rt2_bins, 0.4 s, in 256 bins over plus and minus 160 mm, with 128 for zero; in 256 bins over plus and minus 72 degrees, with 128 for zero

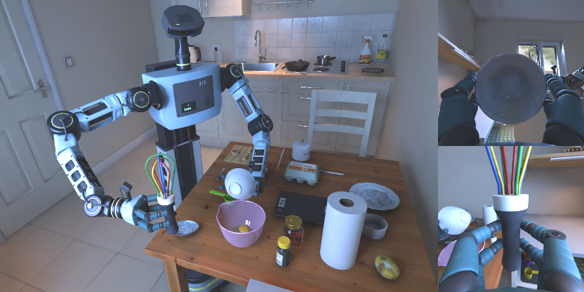R 519 -370 282, 77 64 0, 64 -77 0, 21, tips 18 -19 130, 19 19 130, -19 19 130, -19 -18 130. L 507 -100 241, 41 -72 56, -87 -50 0, 104, tips 18 60 131, 19 -60 132, -19 -61 132, -19 60 131. Base. Camera 1105 -597 788, -73 52 -45, 60 79 -7

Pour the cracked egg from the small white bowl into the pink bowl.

0 128 128 128 128 128 128 241 129 128 127 128 128 128 128 128 128 128 128 128 128 128 128 128 128 128 51 128 128 128 128 128 128 128 128 128 128 128 128 128 128 128
